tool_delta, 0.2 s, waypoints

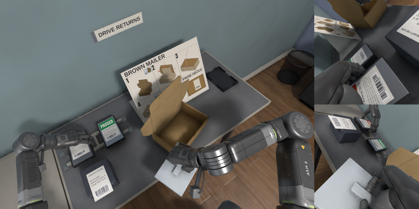R 25 698 192, 1 100 0, -87 1 50, 7, tips 19 30 108, 18 59 109, 6 45 63, -10 43 56, -22 42 51. L -420 761 305, 0 99 11, -89 5 -45, 96, tips 16 11 123, 21 -100 125, 5 -100 125, -12 -100 121, -28 -93 108. Base. Camera 1644, -7 82 56, 100 8 0

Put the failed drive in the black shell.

R488496499500500502493t499520488i506475478m500500500r500499500l501499502 L500490477500500499486t497456500i499531501m500519500r501510501l500498500 B500500500
